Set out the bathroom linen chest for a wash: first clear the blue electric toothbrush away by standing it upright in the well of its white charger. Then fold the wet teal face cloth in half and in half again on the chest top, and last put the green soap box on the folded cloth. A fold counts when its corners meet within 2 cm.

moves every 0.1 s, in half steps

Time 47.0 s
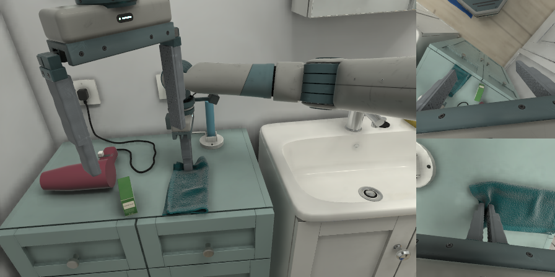C531 R476622415500600495499495400008e556553390 L472549332500600500434500425128e424492262

R502448455
R501442438
R502448423
R501458413
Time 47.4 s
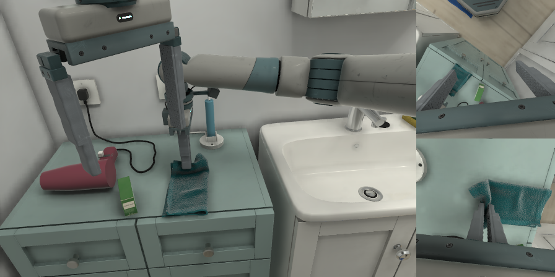C531 R476614407500600495499495400008e559551392 L472549332500600500434500425128e424492262

R501470411
R499478420
R499484434
R499490456
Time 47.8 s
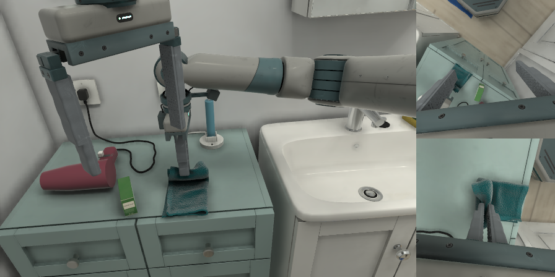C531 R476611395500600495499495400008e560552392 L472549332500600500434500425128e424492262

hold
hold
hold
hold
hold
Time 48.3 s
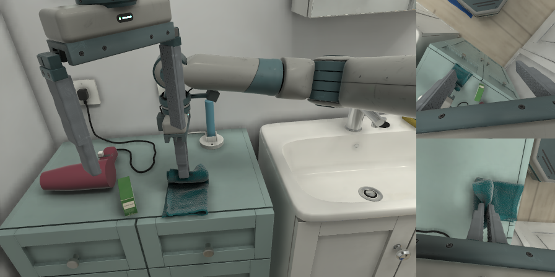C531 R476611393500600495499495400008e560553392 L472549332500600500434500425128e424492262

R500496483499500502500e496496499
R498496467
R496500446
R498508433
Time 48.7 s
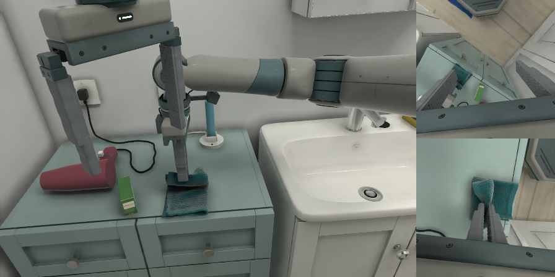C531 R475611388500600495499495400008e560552392 L472549332500600500434500425128e424492262

R496524434
R499538446
R499542463
R500536476500500500530
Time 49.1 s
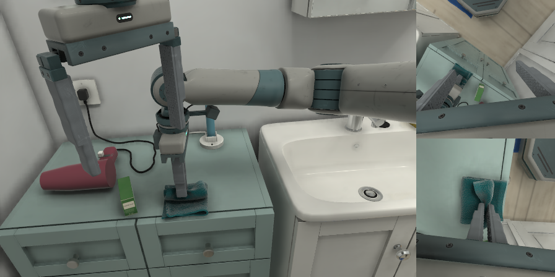C531 R475616381500600495499495400009e559556390 L472549332500600500434500425128e424492262

R500524486
hold
hold
R499494497500500500504
